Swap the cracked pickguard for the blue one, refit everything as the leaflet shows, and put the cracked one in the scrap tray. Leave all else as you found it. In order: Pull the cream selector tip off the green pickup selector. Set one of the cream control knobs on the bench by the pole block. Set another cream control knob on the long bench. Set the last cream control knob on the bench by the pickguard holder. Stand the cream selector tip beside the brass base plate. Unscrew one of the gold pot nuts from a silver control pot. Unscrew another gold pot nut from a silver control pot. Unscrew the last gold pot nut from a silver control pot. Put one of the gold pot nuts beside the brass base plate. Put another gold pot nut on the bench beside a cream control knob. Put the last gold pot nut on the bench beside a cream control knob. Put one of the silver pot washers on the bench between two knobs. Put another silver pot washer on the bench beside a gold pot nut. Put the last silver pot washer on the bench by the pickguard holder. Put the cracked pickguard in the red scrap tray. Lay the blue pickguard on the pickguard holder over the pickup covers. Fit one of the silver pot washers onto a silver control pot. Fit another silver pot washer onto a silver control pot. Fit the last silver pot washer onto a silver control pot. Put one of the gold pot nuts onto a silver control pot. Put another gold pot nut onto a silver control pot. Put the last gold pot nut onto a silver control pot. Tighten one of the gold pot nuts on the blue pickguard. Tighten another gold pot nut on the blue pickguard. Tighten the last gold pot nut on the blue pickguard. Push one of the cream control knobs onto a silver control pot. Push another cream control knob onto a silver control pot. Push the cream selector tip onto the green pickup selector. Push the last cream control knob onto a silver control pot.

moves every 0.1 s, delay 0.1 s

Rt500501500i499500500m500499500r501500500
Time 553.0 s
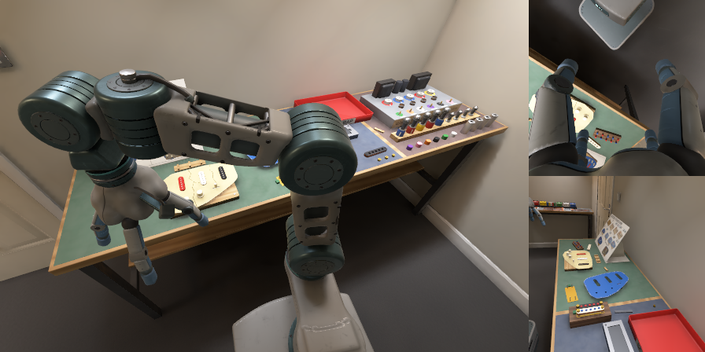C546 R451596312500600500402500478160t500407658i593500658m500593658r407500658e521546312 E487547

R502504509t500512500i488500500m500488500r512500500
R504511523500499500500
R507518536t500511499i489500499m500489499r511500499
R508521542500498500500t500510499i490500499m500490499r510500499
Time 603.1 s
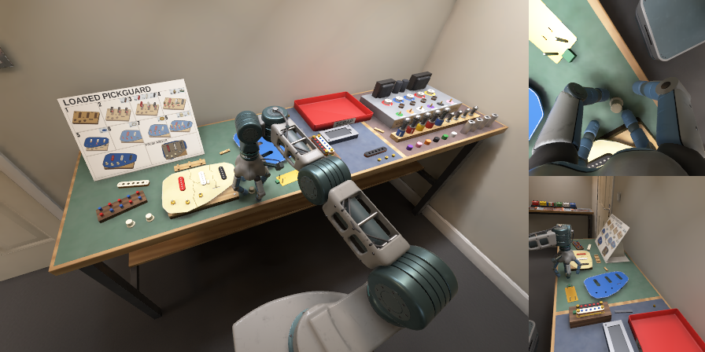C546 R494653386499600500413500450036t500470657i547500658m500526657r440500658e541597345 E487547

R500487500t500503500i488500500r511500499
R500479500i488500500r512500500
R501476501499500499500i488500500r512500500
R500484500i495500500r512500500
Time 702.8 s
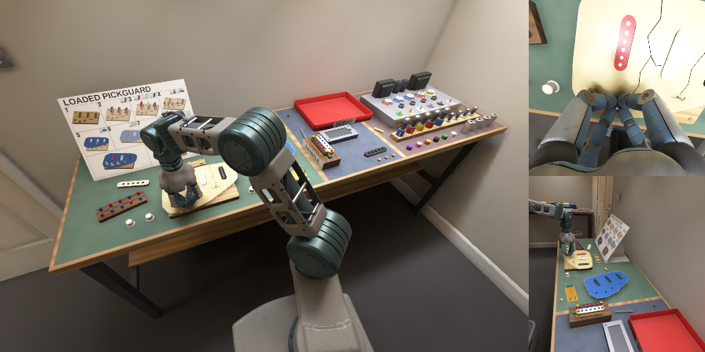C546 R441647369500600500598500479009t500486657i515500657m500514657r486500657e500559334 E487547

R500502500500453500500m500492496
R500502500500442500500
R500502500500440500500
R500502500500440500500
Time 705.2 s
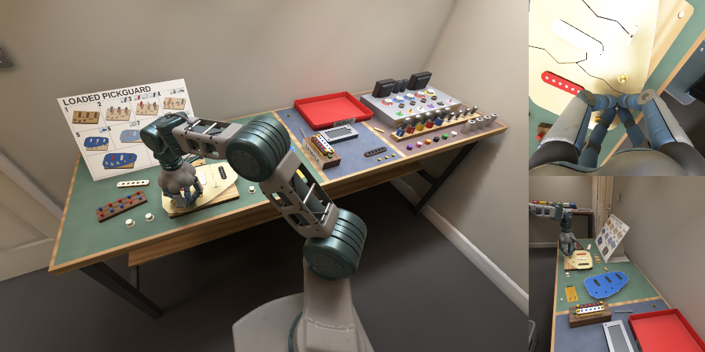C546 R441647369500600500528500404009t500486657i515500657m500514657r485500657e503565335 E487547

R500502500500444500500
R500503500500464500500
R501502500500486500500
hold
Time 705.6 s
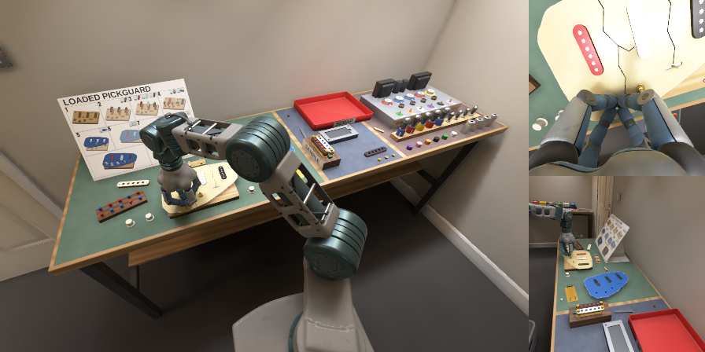C546 R441647369500600500573500431009t500486657i515500657m500514657r485500657e503565335 E487547

hold
Rt500503498i494500497m500494497r507500497
R500500500t500501499i498500499m500498499r502500499
R500499500t500499500i501500500m500501500r499500500
R501497500t500497500i503500500m500503500r497500500
R501494500t500495500i505500500m500505500r495500500
R500493500500503500500t500492501i507500500m500508500r492500500
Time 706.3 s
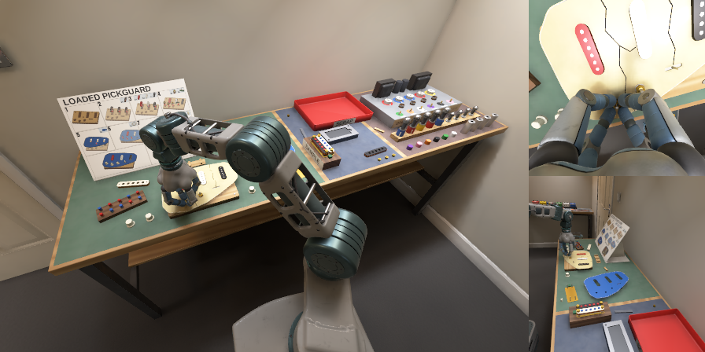C546 R442646369500600500573500432013t500484657i517500657m500516657r483500657e503564335 E487547

R499492500500523500500m500506500r494500500
R500492500500544500500e501500500
R501493500500553500500
R502494501500555500500
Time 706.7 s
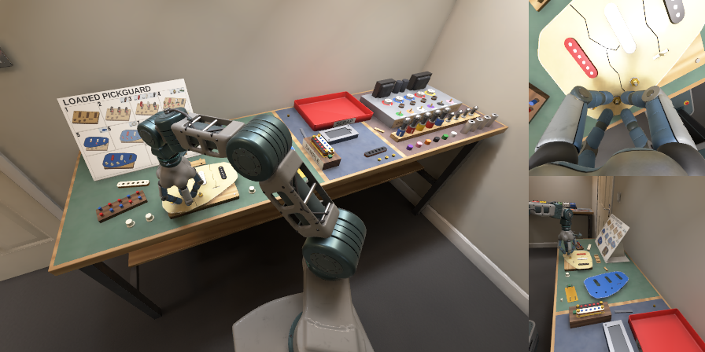C546 R441642369500600500537500407027t500477658i523500657m500523657r477500657e504564335 E487547

R503495503500555500500
R505496504500555500500
R506498504500555500500
R505500504500556500500
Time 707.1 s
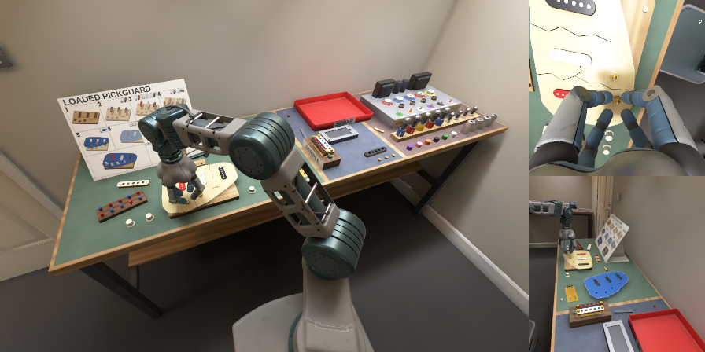C546 R443640370500600500457500410027t500477658i523500657m500523657r477500657e505562334 E487547

R505500504499556500500
R505500504499555500500e503501503
R505500504500555500500e503500501
R506500504500555500500e503499501
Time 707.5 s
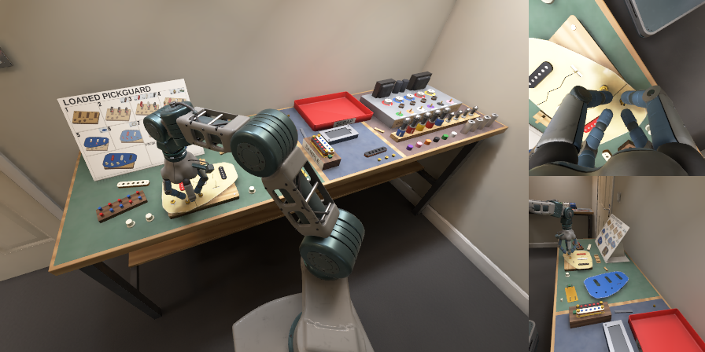C546 R445641372500600500404500472027t500477658i523500657m500523657r477500657e506561335 E487547

R506500505500555500500
R507500505499555500500
R506500505500555500500
R506500505500555500500
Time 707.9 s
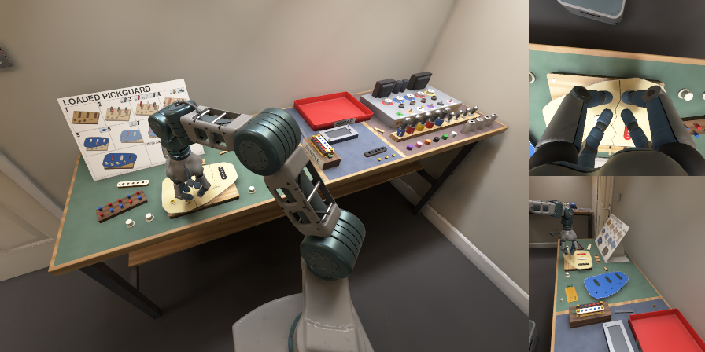C546 R448640374500600500415500552027t500477658i523500657m500523657r477500657e507560335 E487547

R505501504500555500500
R505502503500555500500
R504504503500556500500
R503505502500556500500e502501501
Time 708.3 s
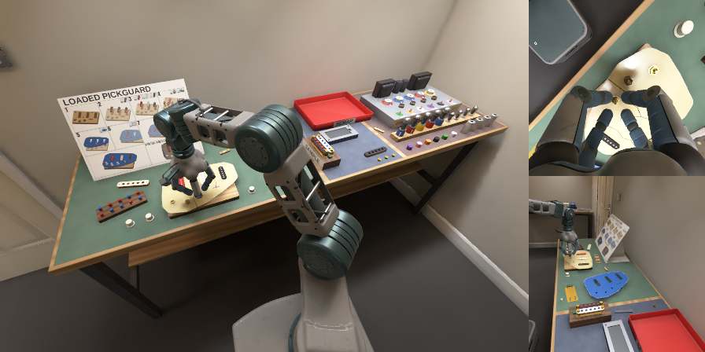C546 R450641376500600500481500598027t500477658i523500657m500523657r477500657e507559335 E487547

R502506502500555500500
R502506501500555500500
R500507500500555501500
R500507500500555501500
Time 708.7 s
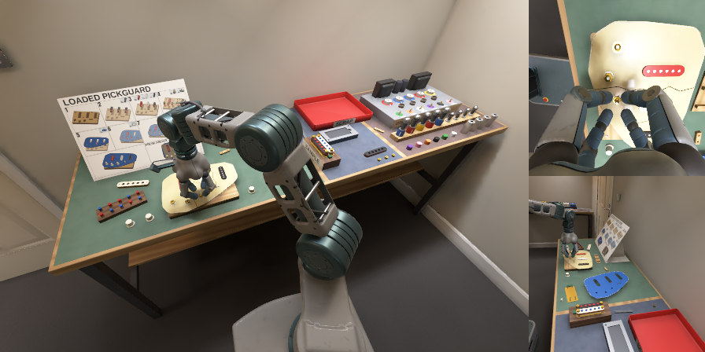C546 R451644376500600500560500580027t500477658i523500657m500523657r477500657e507559336 E487547

R501506500500555500500
R500506500500555500500
R500504500500556500500e499501501
R500501500500552500500
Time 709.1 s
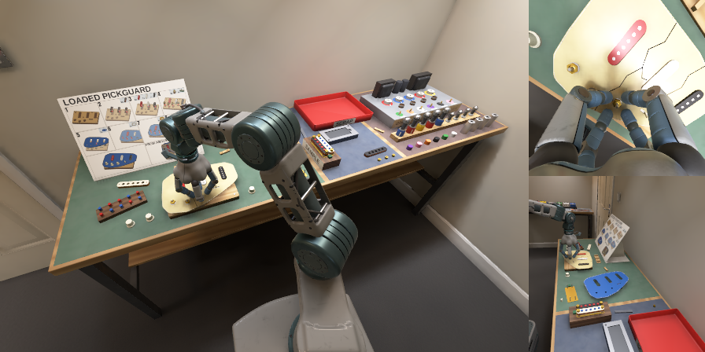C546 R451647376500600500600500510027t500477658i523500657m500523657r477500657e506558336 E487547

R500500500500532500500t500499500
R499500499500511500500
hold
hold
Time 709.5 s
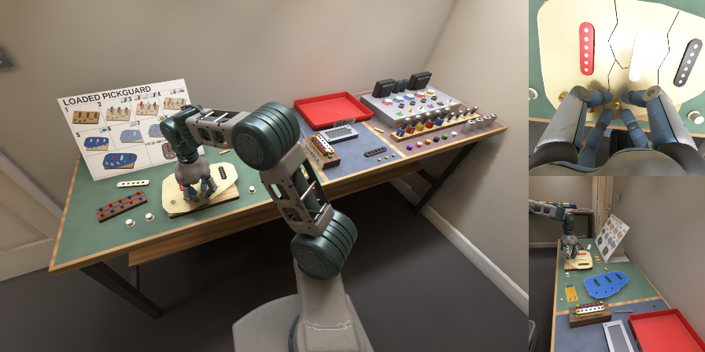C546 R451647376500600500596500470027t500477657i523500657m500523657r477500657e506558336 E487547

Rt500505500i496500500m500496500r505500500
hold
Rt500505500i496500500
Rt500505500i496500500m500496500r505500500
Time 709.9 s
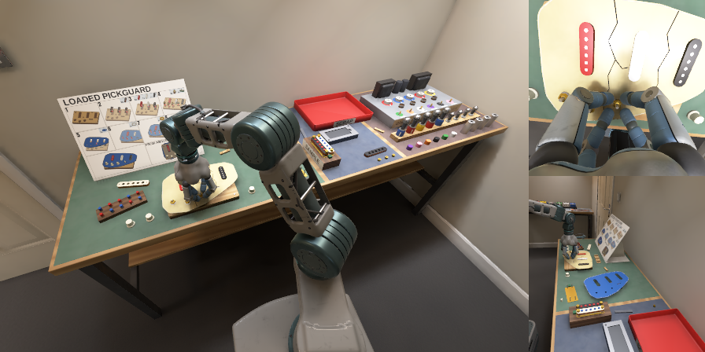C546 R451647376500600500596500471019t500481657i520500657m500520657r481500657e506558336 E487547

Rt500505500i496500500m500496500r505500500
Rt500505500i496500500m500496500
Rt500505500i496500500m500496500r505500500
Rt500500499i496500500m500496500r505500500
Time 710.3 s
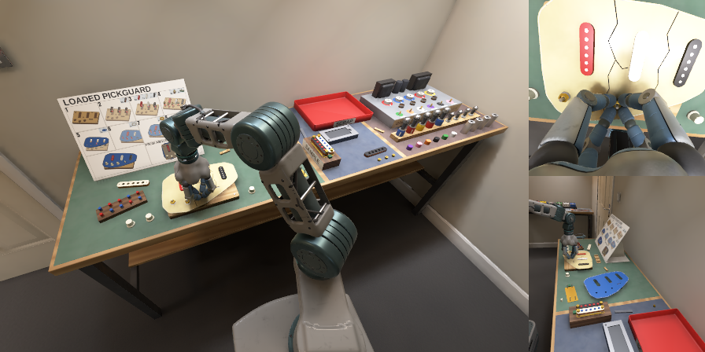C546 R451647376500600500596500471011t500486658i515500657m500516657r486500657e506558336 E487547

Rt500499499i496500500m500496500r505500500
Rt500502499i499500500m500499500r501500499
Rt500506498i495500497m500495497r506500496
Rt500507498i493500496m500493496r508500495
Ri493500496
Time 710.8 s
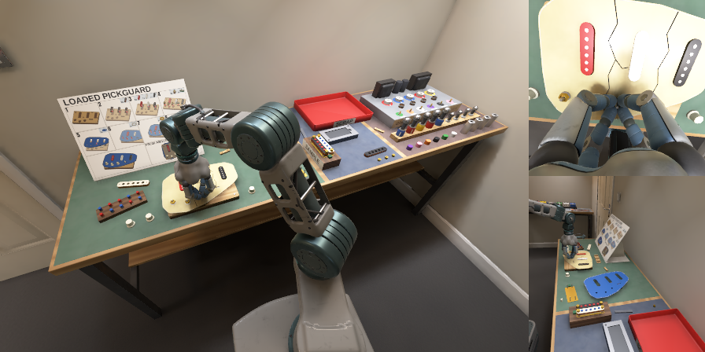C546 R451646376500600500596500471006t500488657i513500657m500513657r488500657e506558336 E487547

R501505500
R501508500500499500500t500504498i494500497m500495497r506500497
R501508500500492499500t500504498i493500497m500494497r507500497
R501508501500485499500t500505498i492500496m500493497r508500496
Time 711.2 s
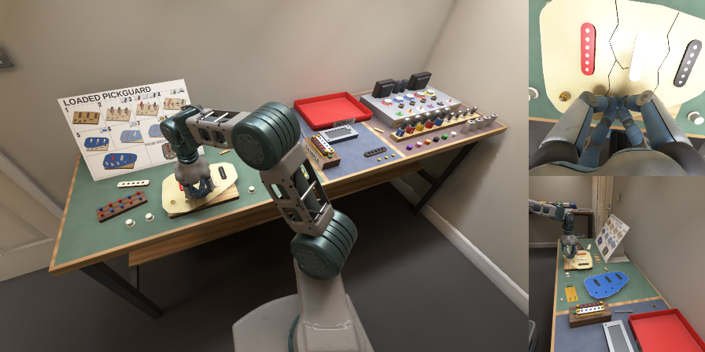C546 R451647377499600501597501476001t500491655i511500656m500511655r490500656e506558336 E487547

R501508501499480499500t500505498i491500495m500492496r509500495
R501508500499478499500t500505498i490500494m500491495r510500494
R501508500500475499500
R501508500500472499500
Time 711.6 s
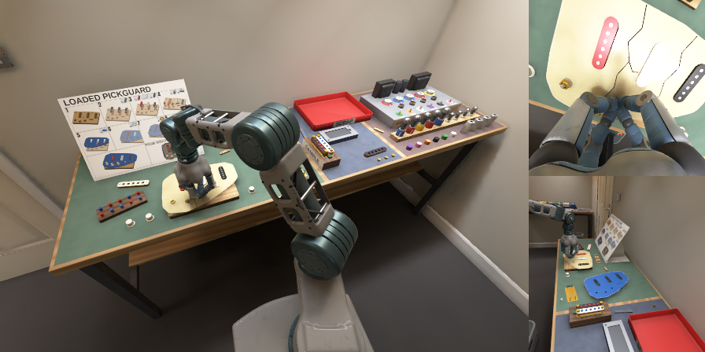C546 R451647377499600501600500508000t500492655i511500655m500510655r490500656e506558336 E487547

R501508500499470499500
R501508500499467499500
R501507500500458499500
R501507501500449499500
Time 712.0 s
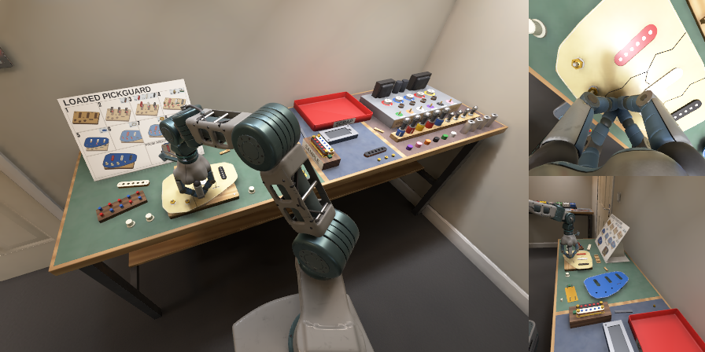C546 R451647376500600500583500556000t500492655i511500655m500510655r491500656e506559336 E487547

R501507501500445499500e502506502
R501507501500444499500e502508503
R501507501500444499500e500505502
R500507501499444499500e500504502
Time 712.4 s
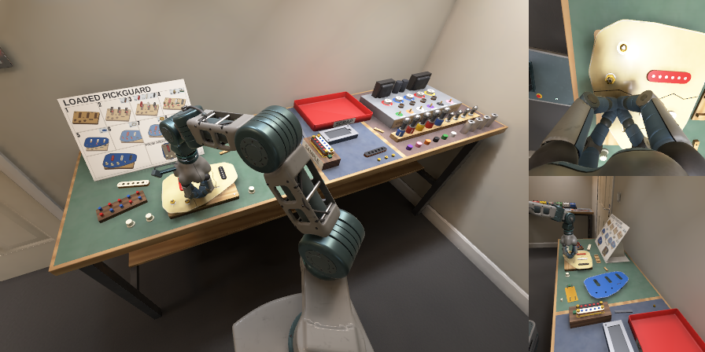C546 R451646377500600501515500599000t500492655i511500655m500510655r491500655e507560337 E487547

R500507501500444499500
R500507500500444500500
R500507500500445500500
R500507500500444499500
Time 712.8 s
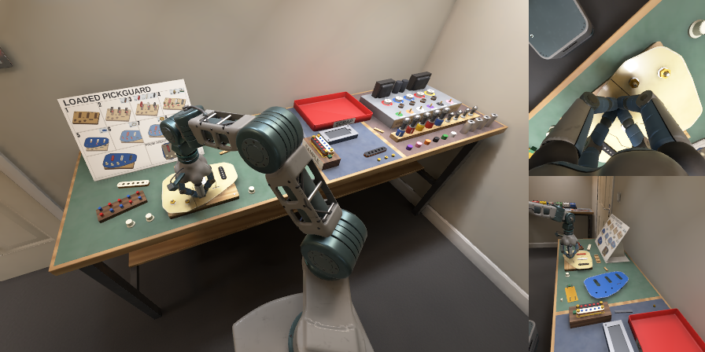C546 R451646377499600500437499578000t500492655i511500655m500510655r491500655e508561337 E487547

R499507500500444499500
R499507500500444499500
R500507500500444500500
R500507499500444500500
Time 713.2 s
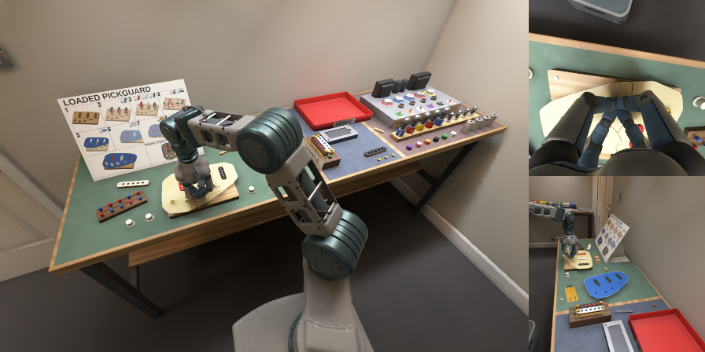C546 R451646377500600500400500507000t500492655i511500655m500510655r491500655e508562337 E487547

R500507499500444500500e502506501
R500507499500444499500
R500507499500444499500
R500507499500444499500
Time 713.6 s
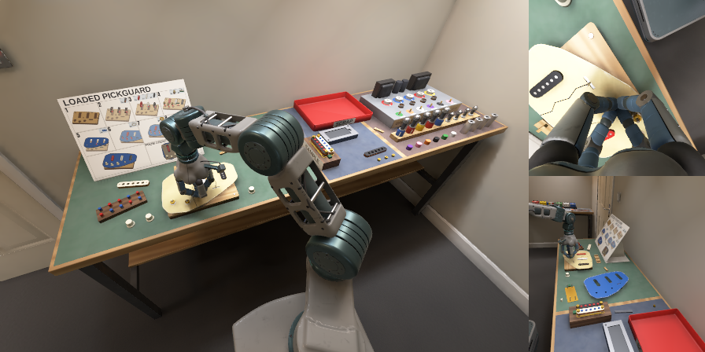C546 R451646377500600501428500431000t500492655i511500655m500510655r491500655e508563337 E487547

R500507499499444500500i491501496r510501495
R500507499499444500500
R501507499500444499500
R501507499500444499500
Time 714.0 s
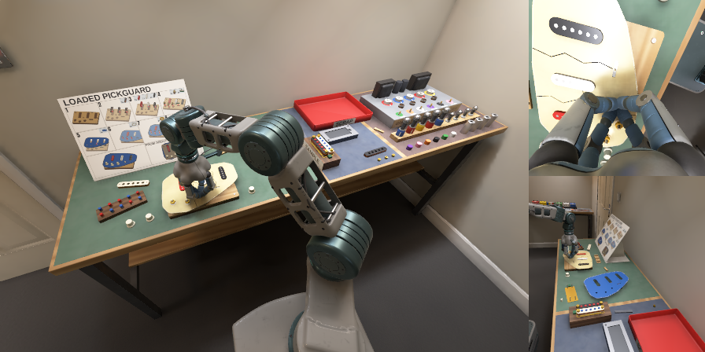C546 R451646377500600501502501400000t500492655i511500656m500510655r490500656e508563337 E487547

R501508499499444499500e501505501
R501508499499448500500e502506502
R501508499499467500500i491501495r510501495e501505502
hold
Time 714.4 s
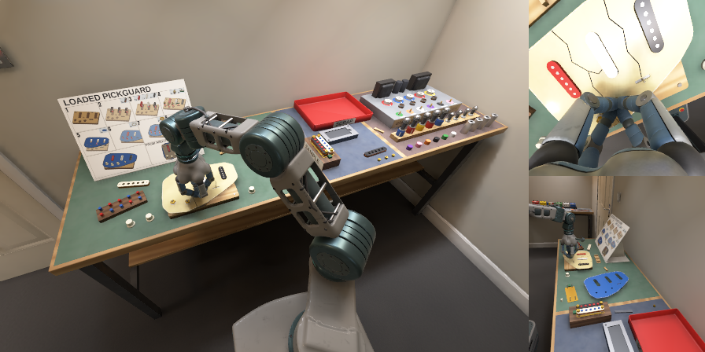C546 R450646377499600500565501424000t500492655i511500656m500510655r491500656e509564338 E487547

Ri491501495r510501495
R501508499500499499500i491501495r510501495
Ri491501495r510501495
Ri491501495r510501495
